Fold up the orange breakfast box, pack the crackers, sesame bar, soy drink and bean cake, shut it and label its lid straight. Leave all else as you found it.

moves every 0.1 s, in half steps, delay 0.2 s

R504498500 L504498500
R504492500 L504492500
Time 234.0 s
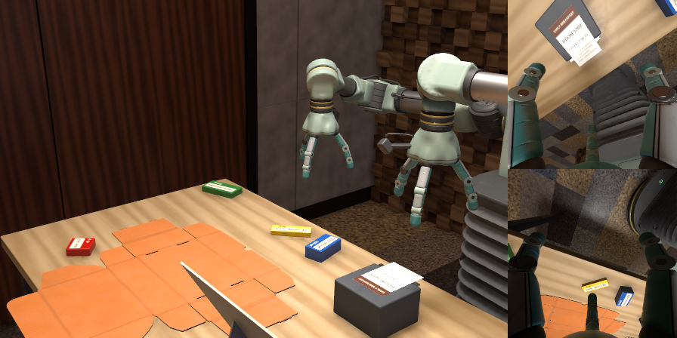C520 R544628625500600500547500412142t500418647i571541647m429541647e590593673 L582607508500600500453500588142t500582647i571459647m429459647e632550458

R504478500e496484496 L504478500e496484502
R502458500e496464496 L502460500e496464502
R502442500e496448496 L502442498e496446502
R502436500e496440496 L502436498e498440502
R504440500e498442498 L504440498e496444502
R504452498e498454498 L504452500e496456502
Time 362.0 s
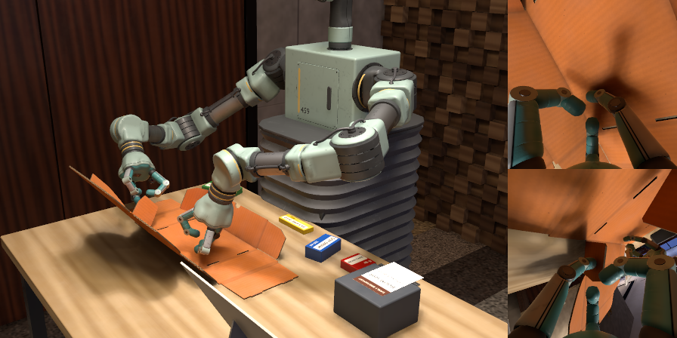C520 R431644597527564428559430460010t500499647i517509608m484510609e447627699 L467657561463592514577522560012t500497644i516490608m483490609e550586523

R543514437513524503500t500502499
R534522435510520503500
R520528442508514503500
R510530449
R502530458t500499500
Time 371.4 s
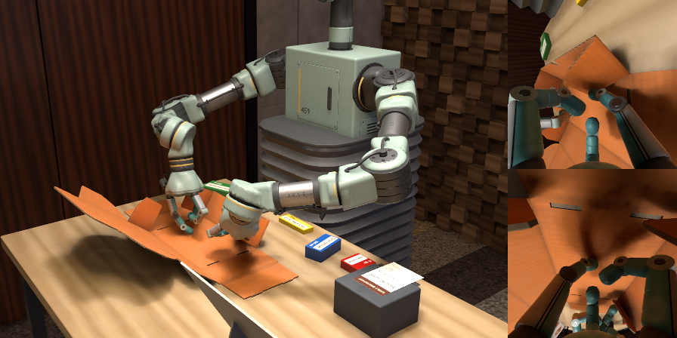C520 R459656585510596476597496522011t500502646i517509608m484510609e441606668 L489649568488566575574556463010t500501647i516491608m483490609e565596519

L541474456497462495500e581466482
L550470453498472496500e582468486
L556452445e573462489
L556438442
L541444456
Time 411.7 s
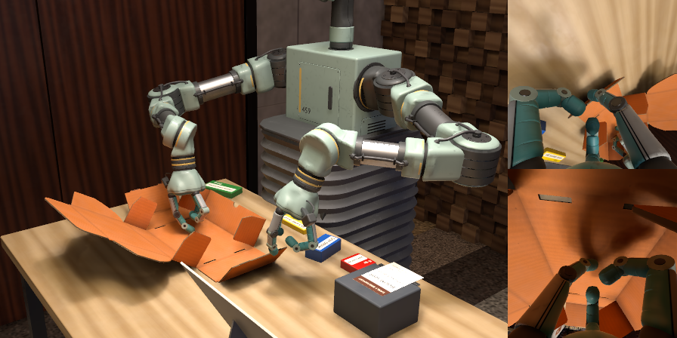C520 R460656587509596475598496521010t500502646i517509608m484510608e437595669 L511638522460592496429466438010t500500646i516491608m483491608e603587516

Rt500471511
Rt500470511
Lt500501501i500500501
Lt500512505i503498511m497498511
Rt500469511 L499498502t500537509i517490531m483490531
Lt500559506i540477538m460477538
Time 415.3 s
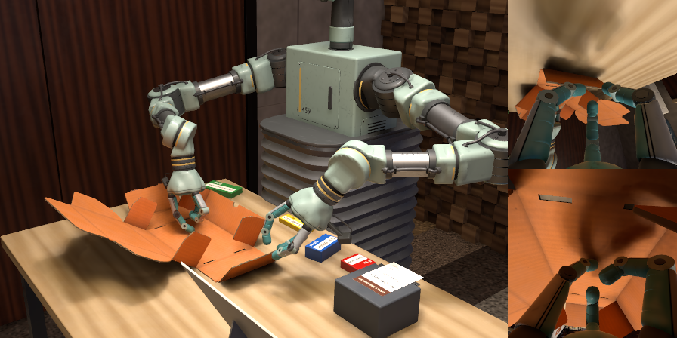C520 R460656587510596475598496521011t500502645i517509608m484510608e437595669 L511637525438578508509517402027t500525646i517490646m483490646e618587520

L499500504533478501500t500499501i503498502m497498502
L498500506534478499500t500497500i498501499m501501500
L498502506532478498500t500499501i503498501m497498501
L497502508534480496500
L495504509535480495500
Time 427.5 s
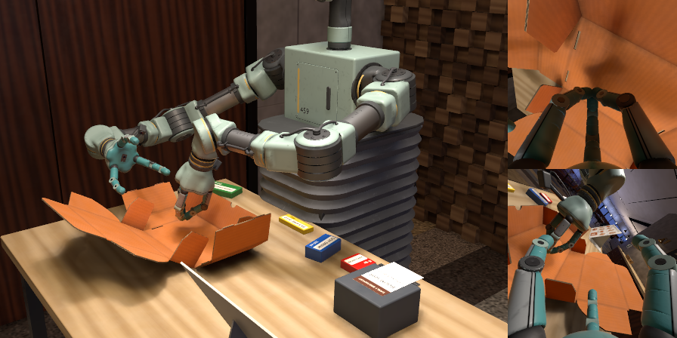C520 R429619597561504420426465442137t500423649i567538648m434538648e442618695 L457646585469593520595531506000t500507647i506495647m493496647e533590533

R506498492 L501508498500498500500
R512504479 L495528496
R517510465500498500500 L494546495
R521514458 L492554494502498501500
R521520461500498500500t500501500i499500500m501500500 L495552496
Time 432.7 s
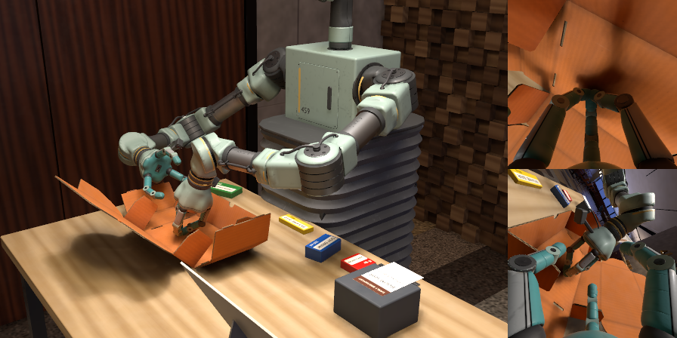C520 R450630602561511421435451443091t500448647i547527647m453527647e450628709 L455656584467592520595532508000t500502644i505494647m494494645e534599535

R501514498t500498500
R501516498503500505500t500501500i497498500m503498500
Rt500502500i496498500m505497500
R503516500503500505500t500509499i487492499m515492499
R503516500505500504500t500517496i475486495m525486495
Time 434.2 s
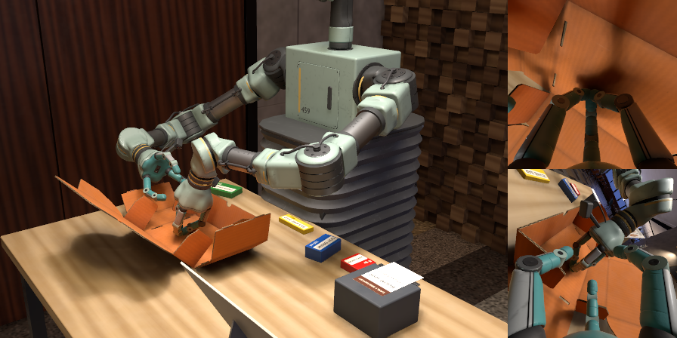C520 R450633602560523423437455437068t500460647i537521646m463521646e447624709 L455656584467592520595532508000t500502644i504494647m494494645e534599535

R503516500503500505500t500496501i499499500m501499500
R503512500t500489503i505503502m495503502
R503510500503500502500t500486505i507504504m493504504
R504514501505500504500t500487504i502501501
R504518501505500504500t500492503i498499500m502499500
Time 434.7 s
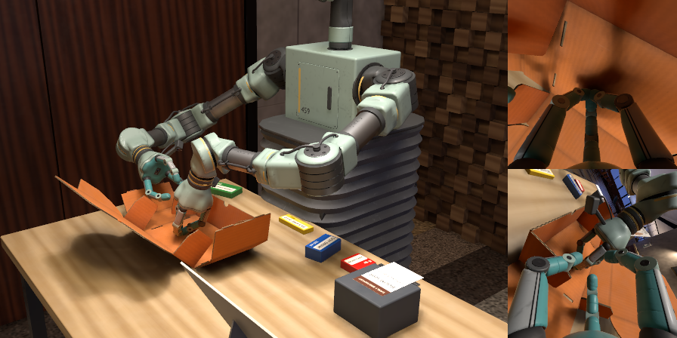C520 R449635602560527424438455436043t500474644i527516645m473516645e447623709 L455656584467592520595532508000t500502644i504494647m494494645e534599535

R504520501505500504500t500495502
R504520501t500497501i496498500m504498500
R504520501503500502500t500499501i496498499m505497499
R506520502502500504500t500494502i498499500m502499500
Rt500490503
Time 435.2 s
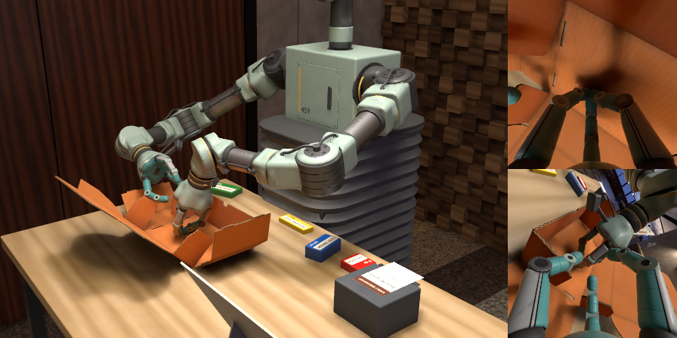C520 R449636602559530425439456434044t500475645i528516646m472516646e446622708 L455656584467592520595532508000t500502644i504494647m494494645e534599535

Rt500486503
Rt500484503
R507514501500500500500t500482504
R509514502t500481504
Rt500480504
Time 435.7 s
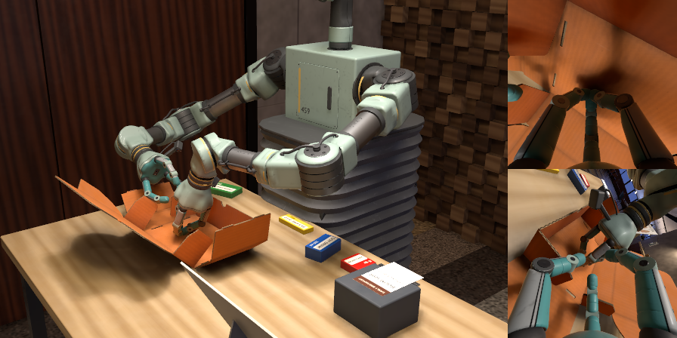C520 R449637602559532426440456433037t500479644i526515646m474515646e446622708 L455656584467592520595532508000t500502644i504494647m494494645e534599535

Rt500480504
Rt500479504
Rt500479504
Rt500479504
Rt500479503
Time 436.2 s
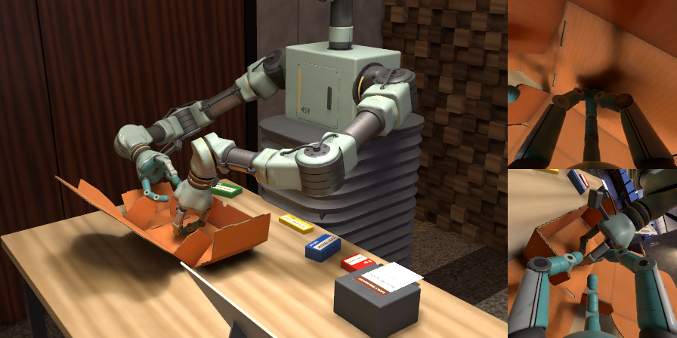C520 R448636602559533426440457433041t500475645i526515646m474515646e445621708 L455656584467592520595532508000t500502644i504494647m494494645e534599535

R510518500t500479503
R507510501t500478503
R507500501
R508490503
R509480505t500477501i505503500m495503500
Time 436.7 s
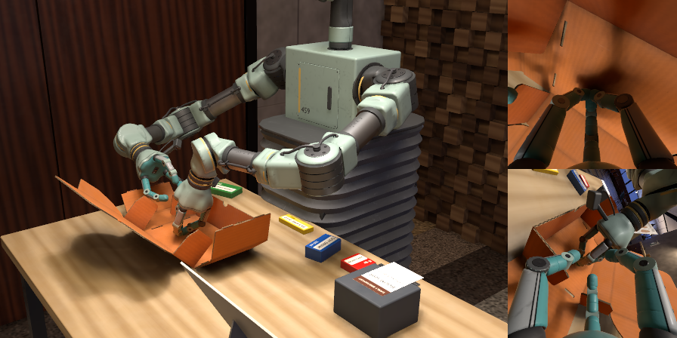C520 R448635602559533426440457433044t500469647i526515646m474515646e445621708 L455656584467592520595532508000t500502644i504494647m494494645e534599535

R504470501492502497500t500477499i507504500m492505500
R495460493487502490500i507504500
R480454484479502481500t500492498
R466450473476502473500t500509499
R456450465474502469500t500517500
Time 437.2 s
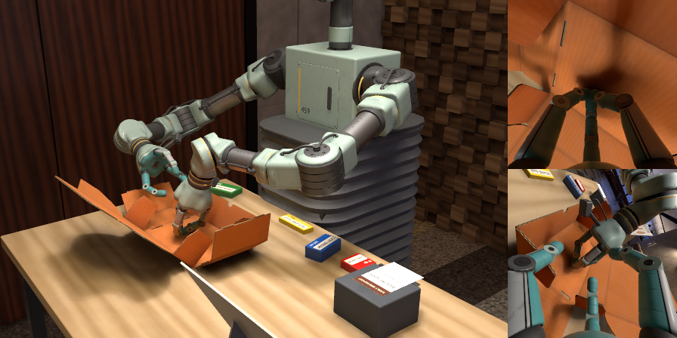C520 R448630602560529425438457434072t500442647i532519646m467519646e445620709 L455656584467592520595532508000t500502644i504494647m494494645e534599535

R455452464474502469500t500517500
R467466474480502477500
hold
R494490495
hold
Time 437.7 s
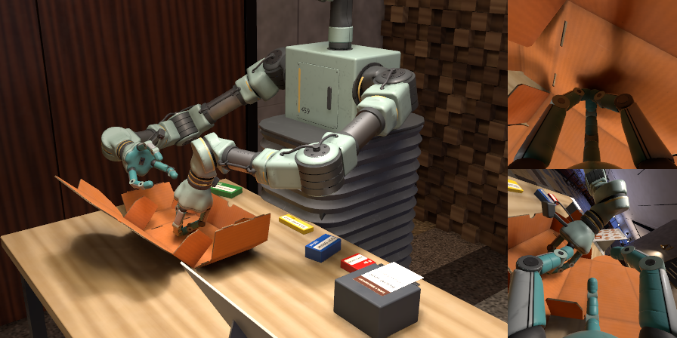C520 R441621596562506422430460442062t500460647i534519646m466520646e445623700 L455656584467592520595532508000t500502644i504494647m494494645e534599535

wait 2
Rt500496500i504503500m496502500
Rt500487500i512507500m489506500
Rt500479500i518511500m482510500
Rt500475500i522513500m477513500
Rt500474500i524514500m476514500
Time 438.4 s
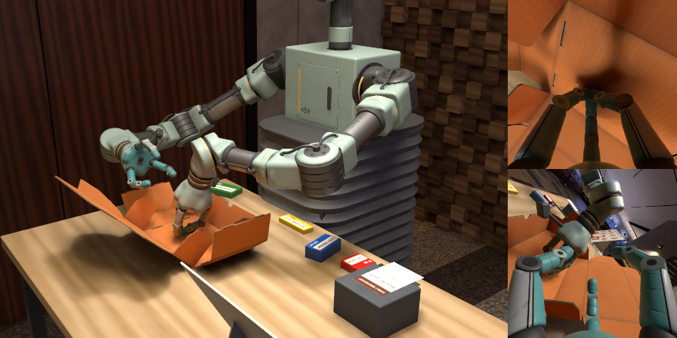C520 R440621595562504421429460442070t500456647i537522647m463521646e445623699 L455656584467592520595532508000t500502644i504494647m494494645e534599535

Rt500478500i520511500m480512500
Ri513507499m487508499 Li467522467m531520471
Rt500494499 Lt500476482m530519471
Rt500498500i502501500m498501500 Lt500477482i467521467
Li467522467
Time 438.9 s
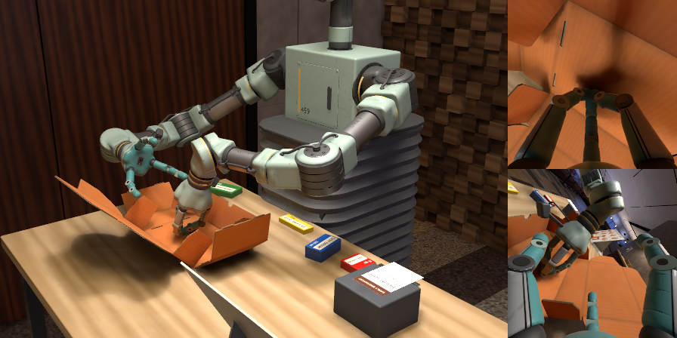C520 R440621595562504421429460442140t500422647i567539647m433539647e445623699 L455656584467592520595532508000t500502644i504494647m494494645e534599535

Rt500499500
R493502492 Lt500476483
R479510481 Lm530520472
R473520473499500502500t500503501i496498502m504498502
R474530474t500507502i491495503m509495503 Lt500475483i466523467m531520472
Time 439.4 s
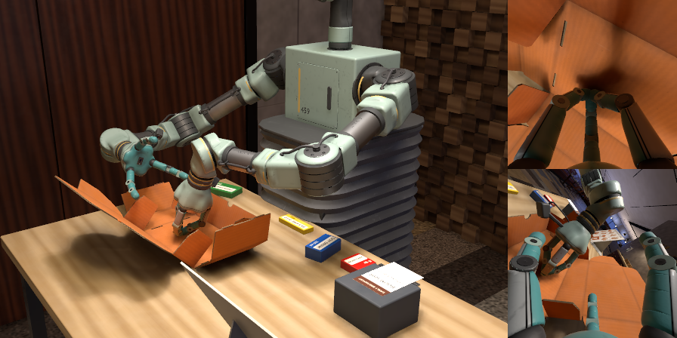C520 R440621595562504421429460442142t500418647i571541647m429541647e445623698 L455656584467592520595532508000t500502644i504494647m494494645e534599535

R485532483501502498500t500502501i497498501m503498501
R498528496506502492500t500504501i495497502m505497502
R508520506507500491500t500497499i505503498m495503498
R514512511506500492500 Lm531521471
R519506515t500496498
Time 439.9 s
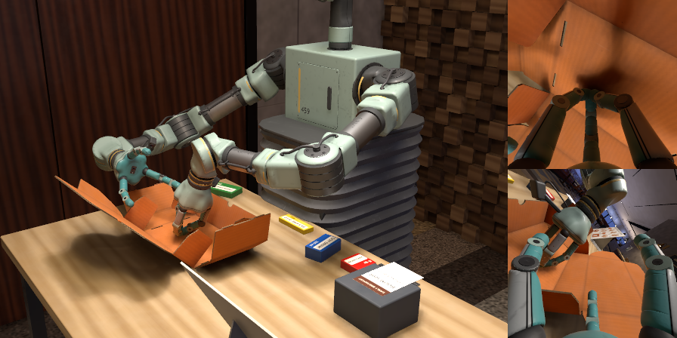C520 R436626591561504421428461442137t500422648i565538649m434538649e445623692 L455656584467592520595532508000t500502644i504493647m494494645e534599535

R523500516500500500500
R525498517498500503500e511516522
R523498519
R523498519498500503500
R523498519m499498499
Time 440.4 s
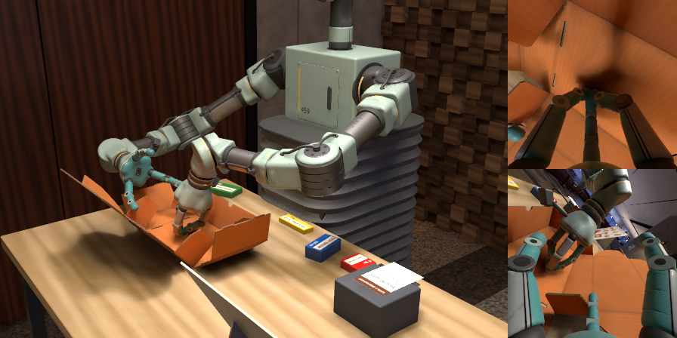C520 R439627594561504421427464442142t500419647i570540647m431542647e446625696 L455656584467592520595532508000t500502645i504493647m494494645e534599535

R525498517t500499500i501501499m497498499
R525500517499500502500
R523502519498500503500m496498499
R522504517496500505500
R520506516495500506500m497498500
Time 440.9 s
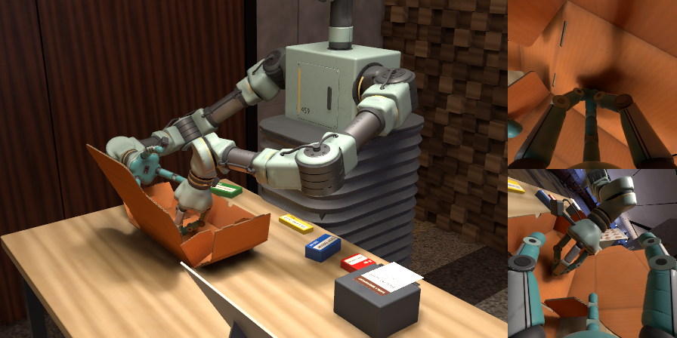C520 R444627597561504421428461442142t500418646i570541647m430542646e448627701 L455656584467592520595532508000t500502645i504493647m494494645e534599535

R518508512495500506500m497498500
R516510512494500508500
R513514510493500509500m498497500
R508512506494500508500
hold
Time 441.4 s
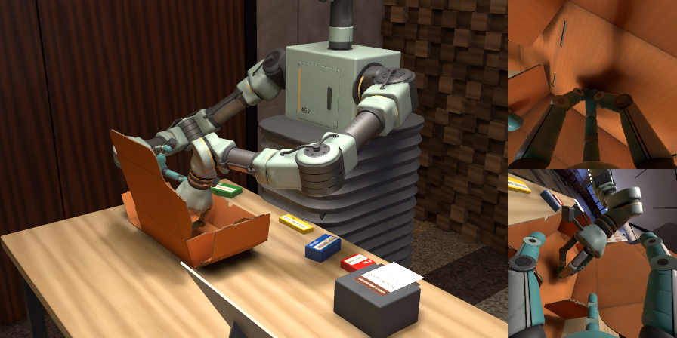C520 R448628600561504421430456444142t500418646i571541646m429542647e450629706 L455656584467592520595532508000t500502645i504493647m494494645e534599535

hold
R503506500
Rm498497499
hold
hold
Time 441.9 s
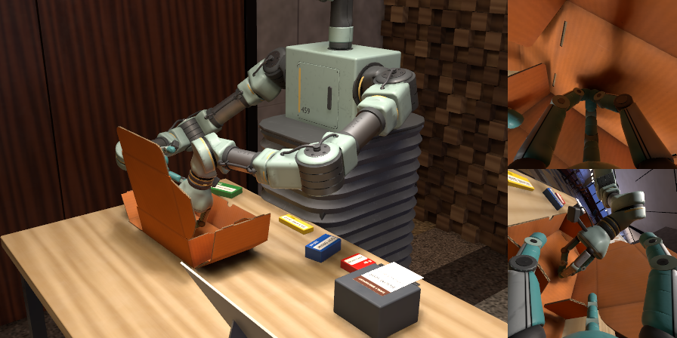C520 R448629601561504421432452445142t500419647i571541646m429541647e451630707 L455656584467592520595532508000t500502645i504493647m494494645e534599535

R498508499499500502500t500501499i498498500m499498499
R497510498t500506502i490494504m508495503
R497512495t500517504i475486506m523486505
R497512495t500528503i461477503m538478503
R498510496t500529501i459476499m540476499
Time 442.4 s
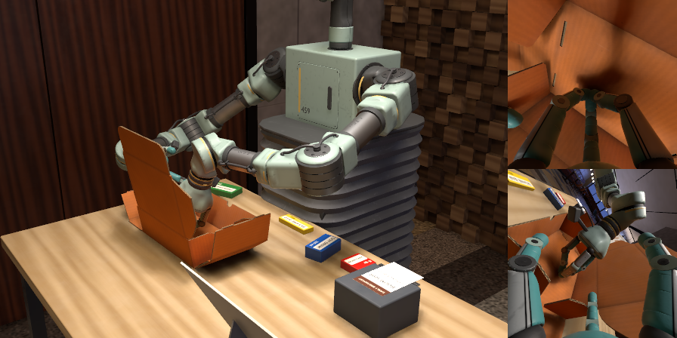C520 R448630601561504421432452445139t500423648i568539647m433539647e451630706 L455656584467592520595532508000t500502645i504493647m494494645e534599535

R498506496t500523498i469482494m531482494
R500504497t500488496i513507496m487507496
R500504497502500501500t500494495i520511497m477512496
R498506496t500483496i528516499m463520496
R498512496t500501497i507504498m475510496
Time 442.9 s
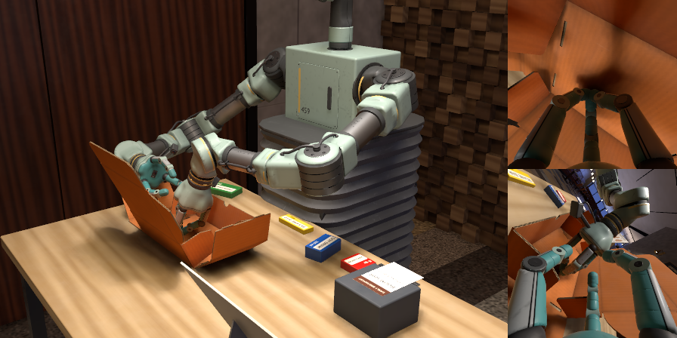C520 R448632600561504421432451445051t500455650i525514648m477515647e451630705 L455656584467592520595532508000t500502645i504493647m494494645e534599535

R497516495t500493499i507505499m470512495
R497518495503500500500t500496500i502502500m473506496 L502514501500500497500
R497520495t500488500i508505500m467507495
R498522496504500498500t500495500i502501500m474500496
R501524496t500494500i503501500m475497496
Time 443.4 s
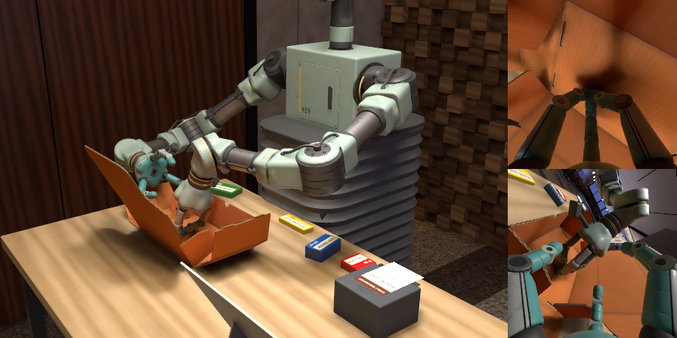C520 R447631600561505421433449446099t500442646i549528647m456539645e450630705 L455656584467592520595532508000t500501645i504493647m494494645e534599535

R501528496t500501500i499499500m490488500
R504530495504500495500t500506500i496498500m500485502
R504530495t500513500i488493500m510481503
R504530495t500520498i476486498m519476500
R502526497504498495500t500527495i465480491m527471493
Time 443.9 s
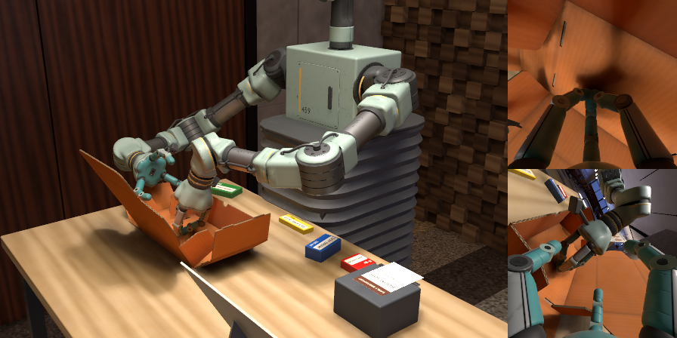C520 R446631600560507420435447446103t500443647i551529647m452541645e450629705 L455656584468593520595531508000t500501645i504493647m494494645e534599535

Rt500515497i476486494m515479494
Rt500498500i497498499m495494500
Rt500486503i514508505m482505505
Rt500484503i518511505m477509506
Rt500486502i515509503m478508504
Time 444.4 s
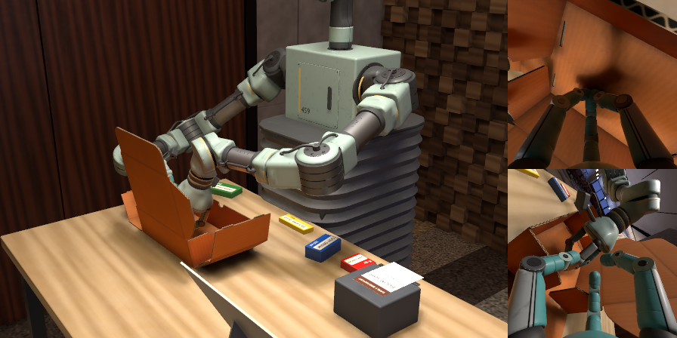C520 R447635599561508421435448445032t500469643i519511641m485513640e450630704 L455656584468593520595531508000t500501645i504493647m494494645e534598535

Rt500489501i511506501m479506503
Rt500491501i508504501m480504502
Rt500492500i506503500m481503501
Rt500493500i505503500m481502501
hold
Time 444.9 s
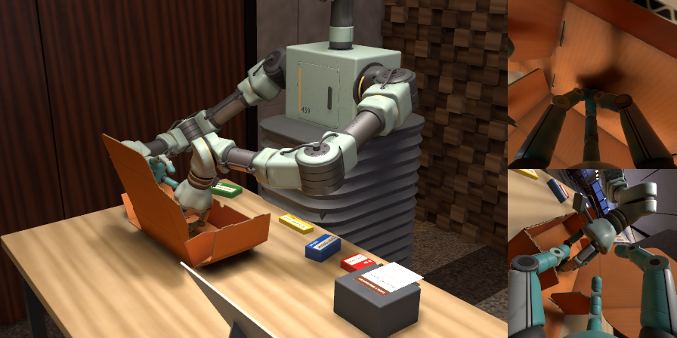C520 R447633599561507421435448445070t500454646i541523647m473525646e450629704 L455656584468593520595531508000t500501645i504493647m494494645e534598535

R501516498t500495500i503502500
Rt500495500m483499500
Rm483499500
Rt500495500i501501500m483499500
Rt500495500
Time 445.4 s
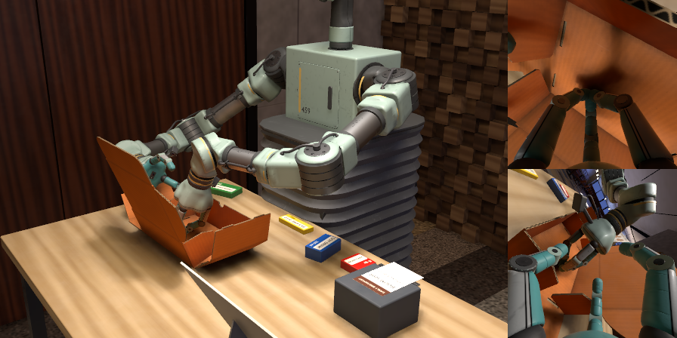C520 R447633599561507421435447445079t500450647i546526647m470528646e450629704 L455656584468593520595531508000t500501645i504493647m494494645e534599535

hold
hold
R503518500t500495500i501500500m484501500
R503520500505500497500t500496500m485500500
R504520501507500495500t500497500i499500500
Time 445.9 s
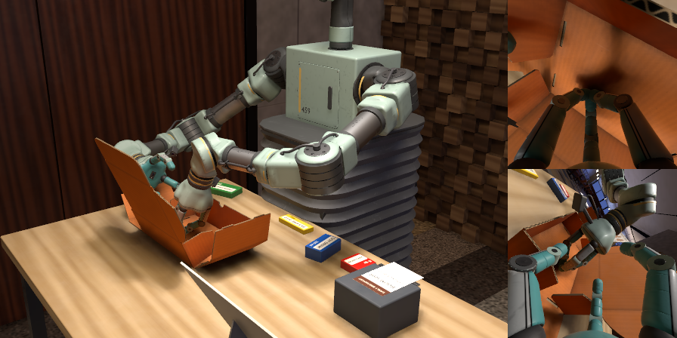C520 R447633599561508421435447445081t500450647i547527647m469529646e450629704 L455656584468593520595531508000t500501645i504493647m494494645e534599535

R504522501508500496500t500499500i497499500m488497501
R504522501509500495500m487496501
R504522501t500499500i497498500m486495501
R504522501509500495500m483494501
R504522501t500499500i497498500m481493500
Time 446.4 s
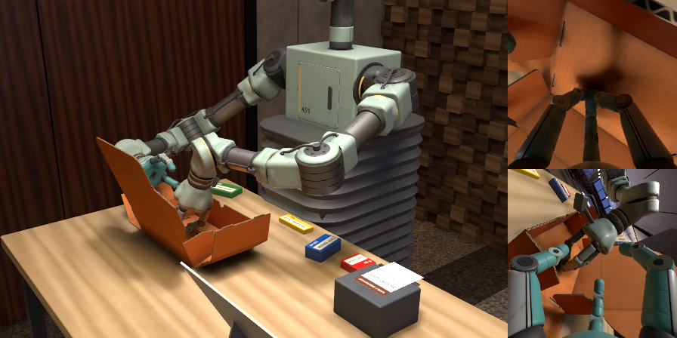C520 R447633599561510421435448444078t500452647i545526647m471531646e450629704 L455656584468593520595531508000t500501645i504493647m494494645e534598535

R504524501509500495500t500498500m479493500
R504524501509500495500t500499500i497498500m478492500
R503526500511500493500m476493500
R503526500511500493500t500499500i497498500m475492500
R503528500511500493500t500499500m473492500
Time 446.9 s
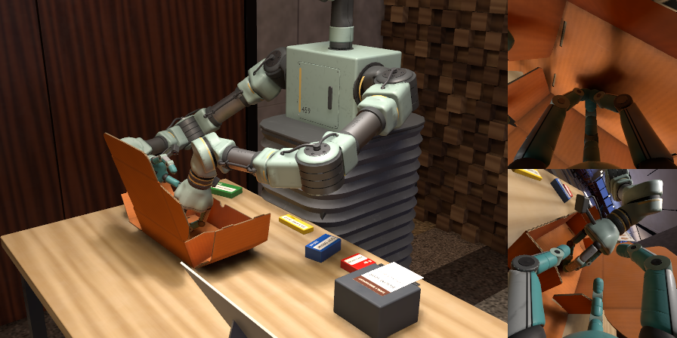C520 R448633600561512422435450442072t500455646i541524647m472528646e449628705 L455656584468593520595532508000t500501645i504493647m494494645e534599535

R503528500511500493500t500501500i497498500m481492501
R501530498512500492500m481496501
R501528498510500490500m478496501
R500526497m474497501
Rm471498500
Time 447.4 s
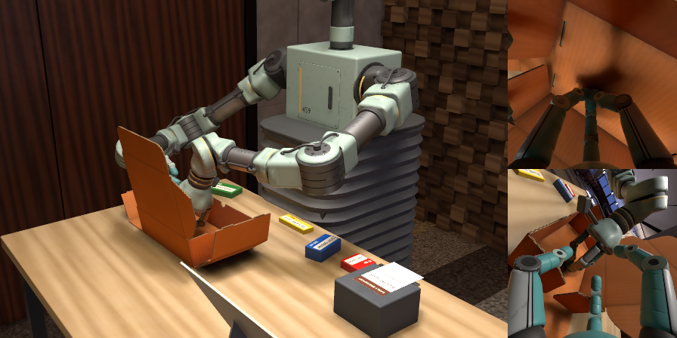C520 R449634600561515422435453440062t500459646i538522647m476522646e449627706 L455656584468593520595532508000t500501645i504493647m494494645e534599536

R501522498504500495500t500495501m473499499
Rt500494501m471500499
Rt500494501m470501498
Rt500493501m469501498
Rm468502498
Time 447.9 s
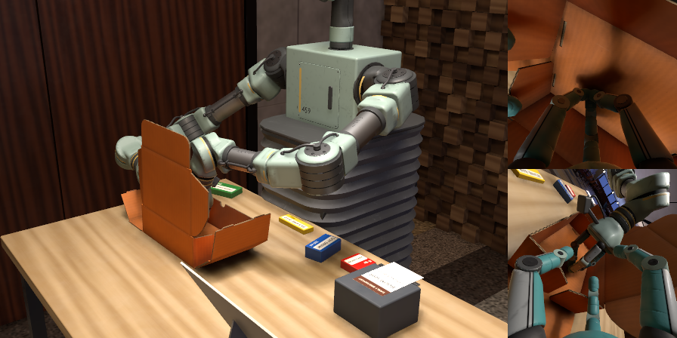C520 R449635600561516422434456439064t500459646i538522647m470519646e449627706 L455656584468593520595532508000t500501645i504493647m494494645e534599536

Rt500493500m467502497
Rm467502497
R497524498m466503497
R494524495t500494500m466503496
R492524494m465503496
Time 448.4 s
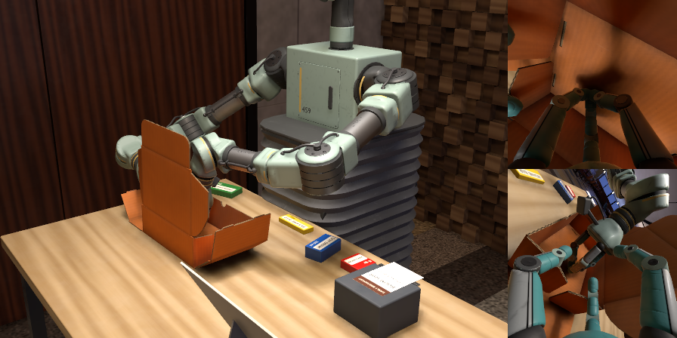C520 R449634600561516422434456439067t500457647i538522647m467520647e449627706 L455656584467593520595532508000t500501645i504493647m494494645e534599536

R491522493m465504496
R491522493m464505496
Rt500498500m463506495
hold
Rt500498500i499499500m474504498
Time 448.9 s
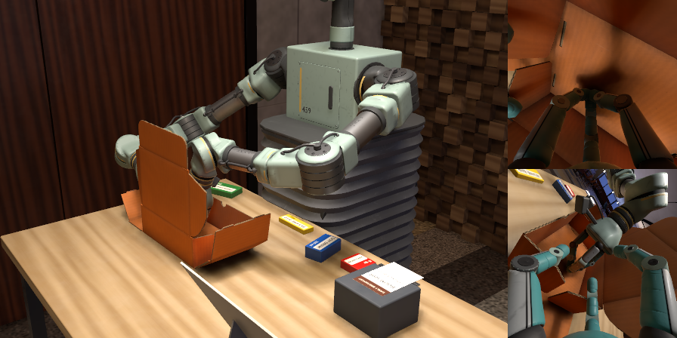C520 R448634600561516422434455439070t500453647i538522647m467519647e448627705 L455656584467593519595532508000t500501645i504493647m494494645e534599536

Rt500504500i494497499m495500500
Rt500508499i490494498m504496499
Rt500510498i489494497m505495498
Rt500506499i496498499m496497500 L502514501
Rt500502500i501501500m491500501
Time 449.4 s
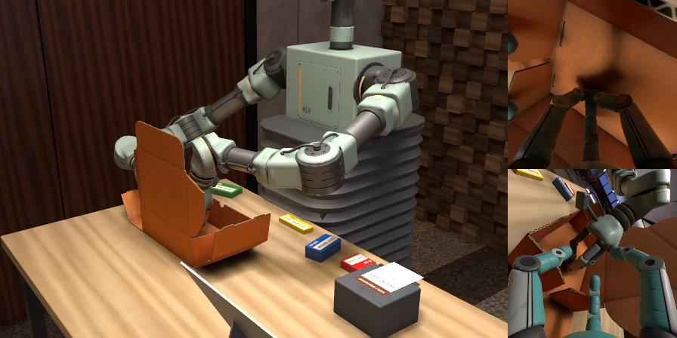C520 R447635599560517422434456439055t500459646i531518646m477518645e448627705 L455656584468593520595531508000t500501645i504493647m494494645e534599536

Rt500498501i504503501m487502503
Rt500497501i505503501m486503503
Rt500496501i505503501m485503503 L502506501
Rt500496501i504502501m485503503 L502482501
L506454499500502503500t500478484i468522469m529520473
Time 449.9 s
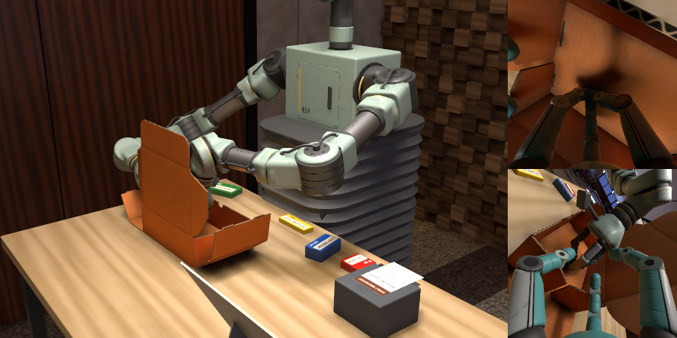C520 R448636599561516422434457439052t500462646i532519646m480518644e448627705 L455656584468593520595531508000t500501645i504493647m494494645e534598535

Rt500496500i502501500m485503502 L518422494502510517500t500494493i484513484m514511487
L533400481505518532500t500516500i513496498m488495499
Ri502501500 L555394460504528539500t500535502i529487500m473486501
Rm485502502 L570394441502534542500t500531502m472484502
L579398423499536540500t500524501i522488501m479488502
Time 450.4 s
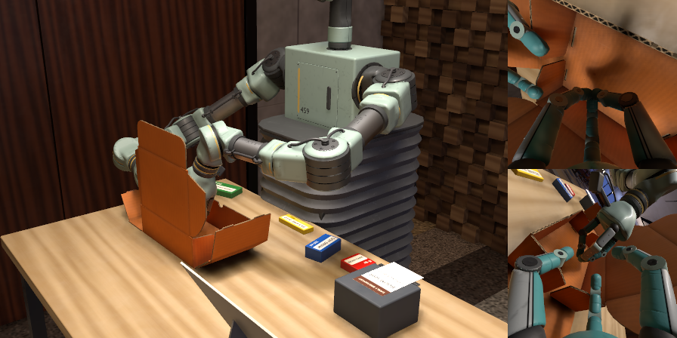C520 R447635599561516422434457439057t500460646i535521646m479520645e448627705 L458645583461589523592540503004t500510644i508494644m491495644e537595532

L583406412495536535500i510494500
L584412404492536529500
L584420398490536525500
L583426392491534521500
L584436388492534519500
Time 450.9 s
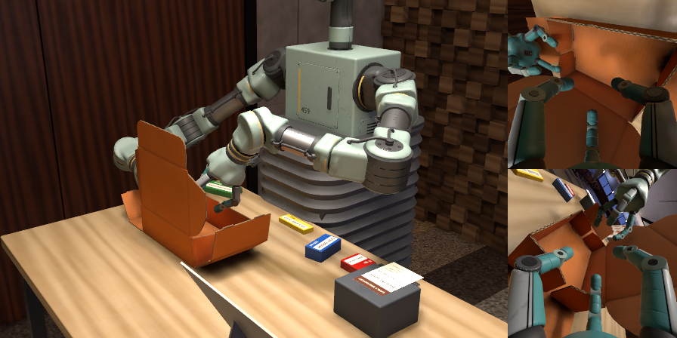C520 R448635599561516422434457439058t500460646i536521646m478520645e448627705 L472626567447578532578560482064t500541646i534480647m465480646e563591519

L585446384491534518500
R500512500 L585460381492536519500
L584480378493536522500
L578508380494534526500
L564552397499530530500
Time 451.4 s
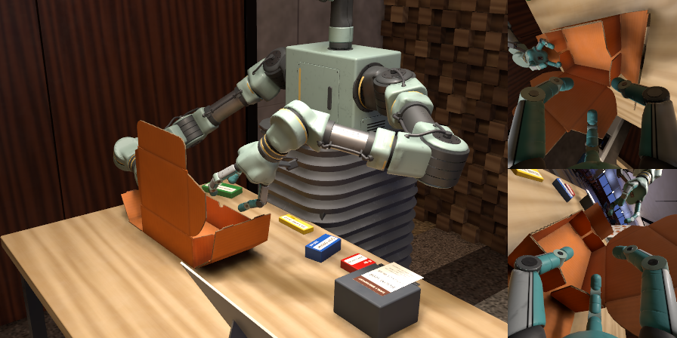C520 R448635599561516422434457439059t500460646i536521646m478520645e448627705 L489615545445573540563568462065t500541646i535480647m465480646e587587515

L545592421502522532500
L522624453507514533500
L505628478508506532500
L497594495505502522500
L497552500
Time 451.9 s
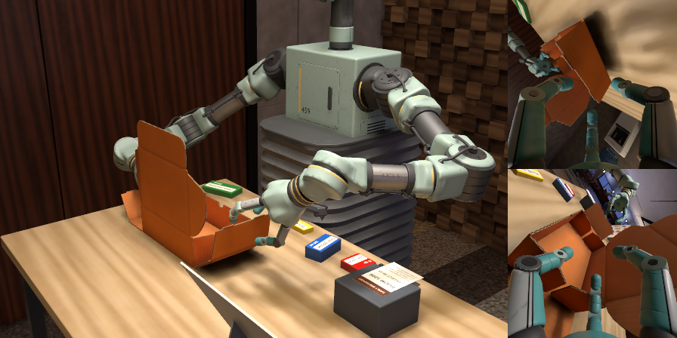C520 R448635599561516422434457439059t500460646i536521646m478520645e448627705 L498628529439561551540579454065t500541646i535480647m465480646e601595517

hold
hold
hold
hold
hold
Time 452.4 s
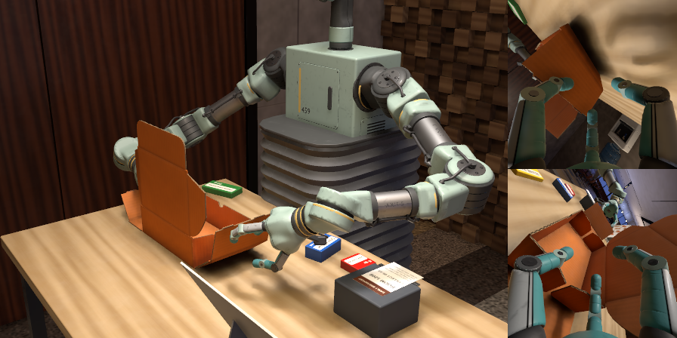C520 R448635599561516422434457439059t500460646i536521646m478520645e448627705 L498638528435555552534583456065t500541646i535480647m465480646e603602520

hold
L498498503
L496498505
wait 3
R498512499
R497514498
R495514496
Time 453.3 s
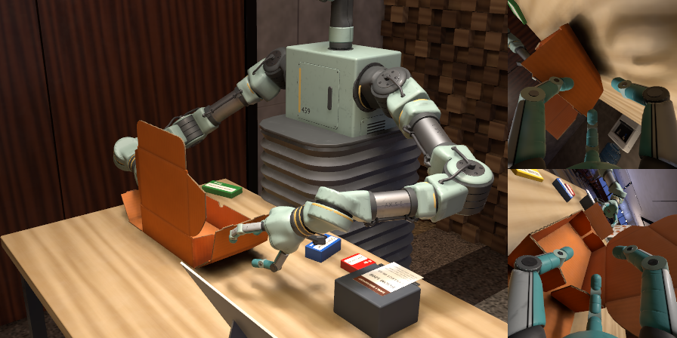C520 R448635599561516422434457439059t500460646i536521646m478520645e448627705 L497638529435555552534583455065t500541646i535480647m465480646e603602520

hold
hold
hold
hold
L486504514503500502500t500503500i503498500m497498500
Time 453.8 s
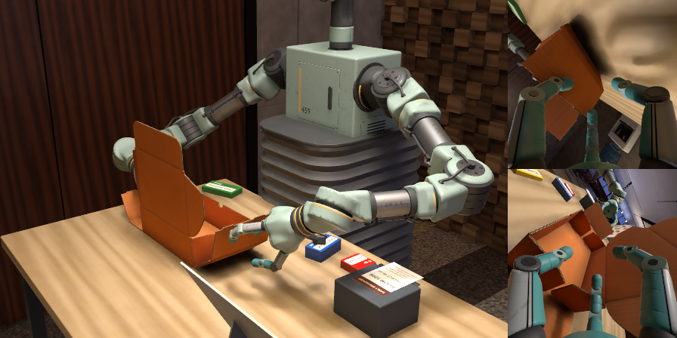C520 R447635599561516422434456439059t500459646i536521646m479521645e448627704 L498638529435555552534583455065t500541646i535480647m465480646e603602520

L473508527505502504500t500504500i504498500m496498500
L464506538505502504500t500505500i505497500m495497500
L464498543
L464492545503500502500
L465486547i502499500
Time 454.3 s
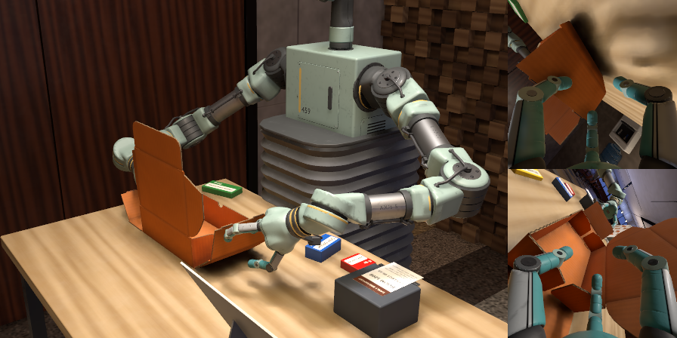C520 R447635598561516422434456439059t500459646i536521646m479521645e448627704 L495639532434553554533584457072t500544646i538478647m462478646e600604520

L465484547i502499500
L464482545t500504500i505497500m497498500
L465484544t500505500i507497500m496498500
L462484544i507497500
L462488544i506497500
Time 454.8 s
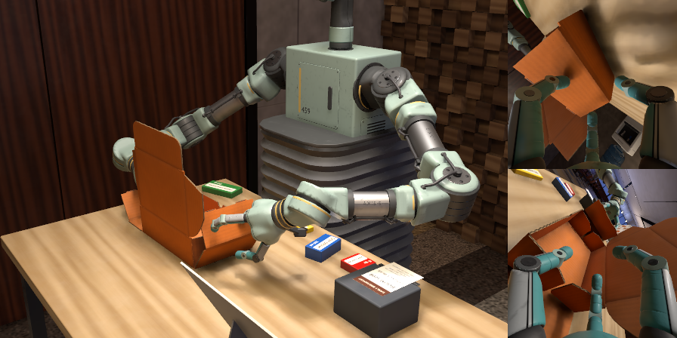C520 R447635598561516422434456439059t500459646i536521646m479521645e448627704 L488637540434552554532585458077t500547646i540477647m460477646e596606520

L462488544
L462490544498500499500
L462490541i501499500
L466492539495500496500i499500500
L469494536492500494500t500499500i497501500m501500500
